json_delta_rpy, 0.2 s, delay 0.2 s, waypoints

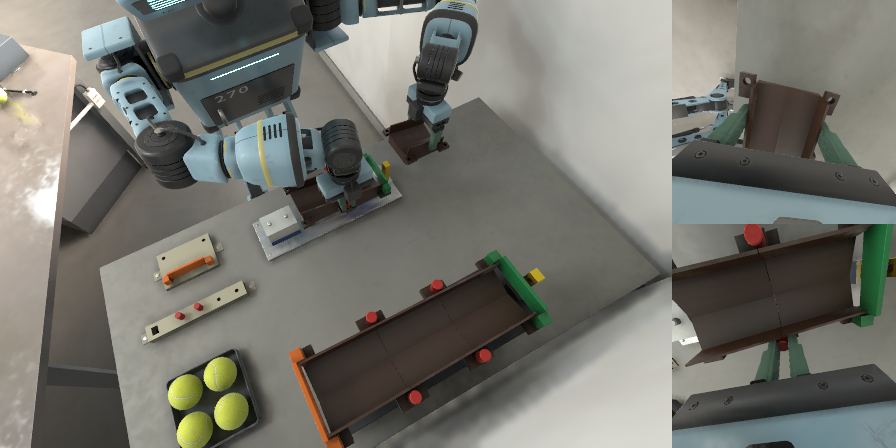R 527 77 103, 0 1 -100, 0 100 1, 13. L 431 348 100, -1 0 -100, 100 0 -1, 88. Base. Camera 906 -89 794, -44 15 -89, 45 89 -7

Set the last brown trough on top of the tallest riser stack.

{"right": {"position": {"x": -0.2, "y": -1.0, "z": -0.5}, "rotation": {"roll": -0.1, "pitch": 0.1, "yaw": 0.0}, "grip": 0.33}, "left": {"position": {"x": -0.2, "y": 0.3, "z": 1.1}, "rotation": {"roll": 0.0, "pitch": 0.2, "yaw": 0.1}, "grip": 0.71}, "base": {"forward": 0.0, "left": 0.2, "turn_left": 0.0}}
